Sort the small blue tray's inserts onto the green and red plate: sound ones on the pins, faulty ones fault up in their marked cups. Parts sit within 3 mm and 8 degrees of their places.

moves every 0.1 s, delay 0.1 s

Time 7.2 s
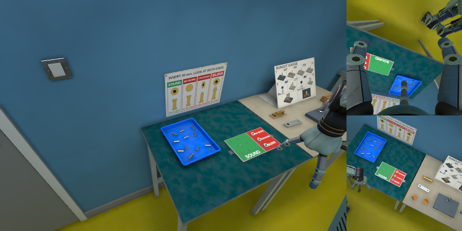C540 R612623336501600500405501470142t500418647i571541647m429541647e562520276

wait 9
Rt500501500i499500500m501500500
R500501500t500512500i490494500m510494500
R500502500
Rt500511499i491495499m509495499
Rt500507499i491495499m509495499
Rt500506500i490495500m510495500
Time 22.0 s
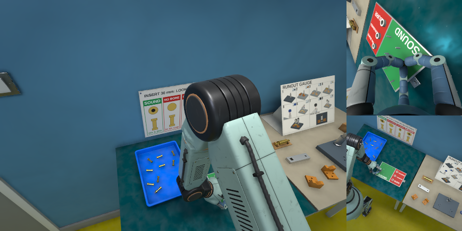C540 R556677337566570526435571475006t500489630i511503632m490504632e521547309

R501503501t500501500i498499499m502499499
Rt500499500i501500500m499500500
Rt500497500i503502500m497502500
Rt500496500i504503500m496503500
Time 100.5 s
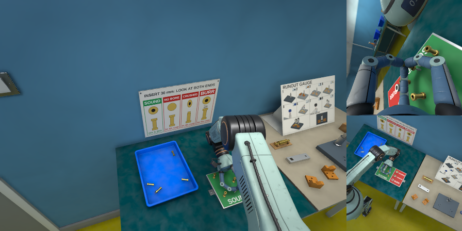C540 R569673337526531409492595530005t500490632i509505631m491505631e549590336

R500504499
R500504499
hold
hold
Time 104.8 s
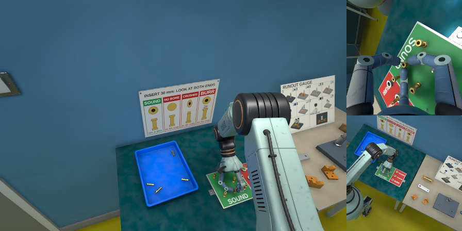C540 R568678339519571432481571568020t500483632i515508632m484509632e551565328

hold
R500494500
R498487501501501499500
R493481501504505497500
R485478501509509494500t500493500i505503500m495503500
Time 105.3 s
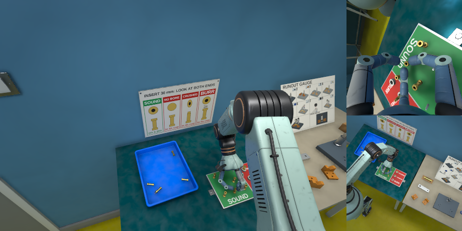C540 R568674339519571433483570569020t500482632i516509632m484509632e551563326

R473479502514515491500t500484502i516509505m485509505
R462482502518520489500t500481510i519511513m481511513
R457488502519522489500t500480514
R453492503519524490500i510506509m489506509
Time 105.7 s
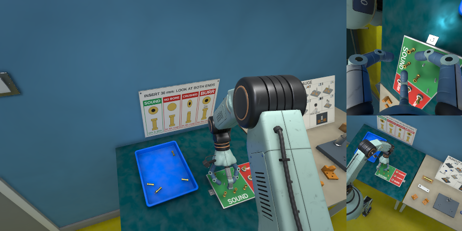C540 R552666341515585449515549586061t500462642i533519643m467519643e544547315

R452496504518525492500
R450498504518525494500
R449500503518525496500
R449502503517525497500t500500499
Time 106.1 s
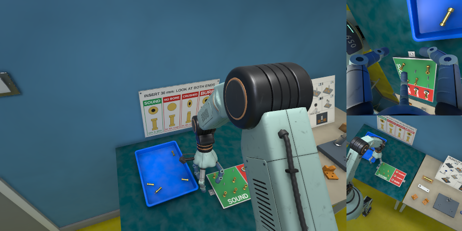C540 R530665343509595469551522583072t500456647i538522647m462522647e536539307

R450504503516525498500
R451506504515524499500
R453508503514522501500
R456510503512520502500
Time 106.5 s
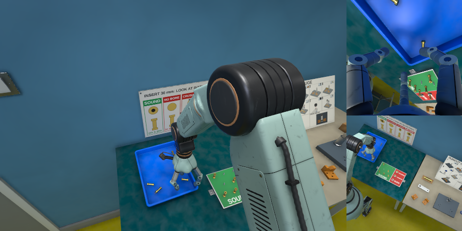C540 R511667345504599487576505565072t500456647i538522647m461522647e530537302

R465509503509516502500
R474508502507511502500
R486505501
R496502500501502501500
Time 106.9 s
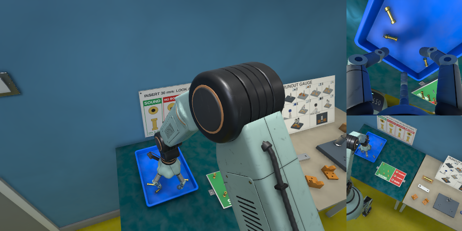C540 R496671346500600499588500548072t500456647i538522647m461522647e522538301

hold
hold
R497510505
R494520510501499500500
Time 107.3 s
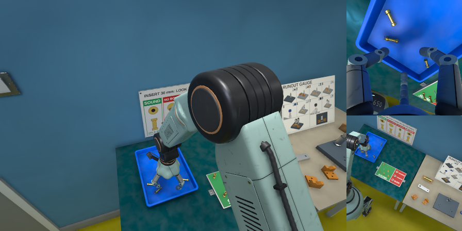C540 R496671347500600500588500547072t500456647i538522647m461522647e522538301

R496520508
R499514504
R501509501500500500500
R502506501
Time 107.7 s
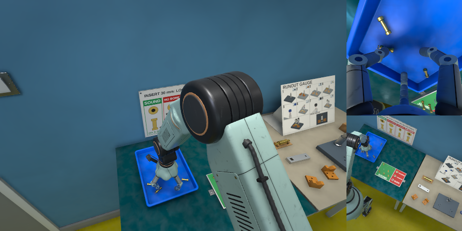C540 R495679350500600500588500548072t500456647i538522647m461522647e520544306

R504503504
R506502506
R508502507
R510502508t500502500
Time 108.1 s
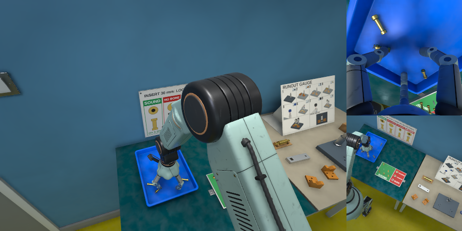C540 R496679352499600500588501548073t500455646i538522647m461522647e520545307

R510502509
R509502509t500503500
R508502508
R507503506t500505500
